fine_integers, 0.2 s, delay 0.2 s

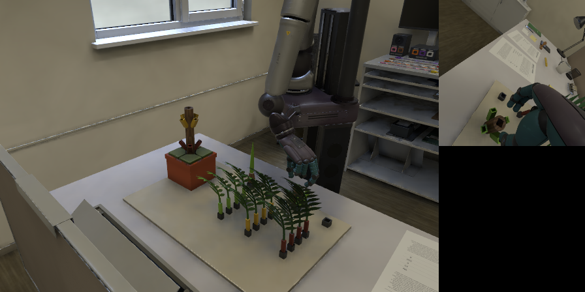R 164 341 130, 1 0 -100, -55 83 -1, 44, tips 14 18 124, 24 77 125, 6 77 125, -10 40 66, -21 39 60. Base. Camera 575 1139 673, -18 -88 -45, -98 21 -1
16432,34054,12997,-9057,30010,-94,4389,1448,1772,12436,2362,7661,12498,638,7660,12525,-985,4018,6596,-2098,3942,5959,0,0,0

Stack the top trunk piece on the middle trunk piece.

16313,34088,12517,-9056,30015,28,4406,1452,1753,12436,2360,7672,12497,635,7664,12521,-991,4013,6600,-2144,3933,5897,-12,0,0
